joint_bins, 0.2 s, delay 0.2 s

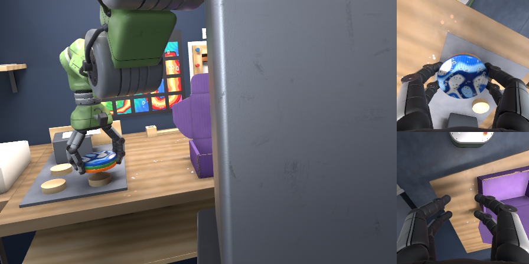R joints -4 -23 75 59 55 -135 -35, 486 -153 170, 7 7 -99, -1 100 7, 44, tips 18 -30 146, 18 30 146, -18 30 146, -18 -30 146. L joints 31 -19 59 57 42 -121 -43, 418 398 63, 0 0 -100, -59 81 0, 74, tips 19 47 147, 18 -43 146, -18 -45 146, -18 48 146. Torso joints 807. Base. Camera -301 132 320, 97 1 -26, 0 -100 -6

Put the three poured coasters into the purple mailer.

128 128 128 128 128 128 128 90 128 128 128 128 128 128 128 128 128 128 128 128 105 118 139 131 132 120 138 120 128 128 128 128 128 128 128 128 128 128 128 128 128 128 128 128
